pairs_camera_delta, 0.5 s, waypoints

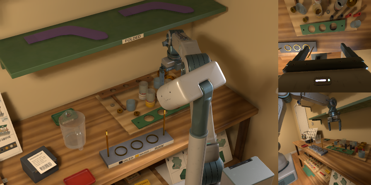R 157 -66 1868, -2 77 64, 85 -32 41, 110. Base. Camera 1328, -1 -80 -60

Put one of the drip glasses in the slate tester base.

position x=-118 y=+64 z=+106 rotation rx=-1.7 ry=+0.4 rz=-0.9 grip=-50
